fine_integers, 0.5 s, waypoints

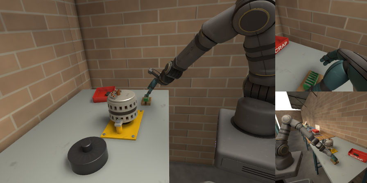R 514 -67 69, 58 17 -80, 29 -96 0, 74, tips 13 -4 104, 18 83 105, 3 83 106. Camera 203 611 390, 45 -80 -39, -88 -46 -7
51358,-6746,6866,-28655,-4253,-9583,7394,1259,-383,10439,1792,8276,10529,340,8267,10576

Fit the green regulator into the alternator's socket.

52418,-6242,4372,-29680,-4416,-6793,5848,1269,484,10450,1785,7365,10538,344,7465,10497
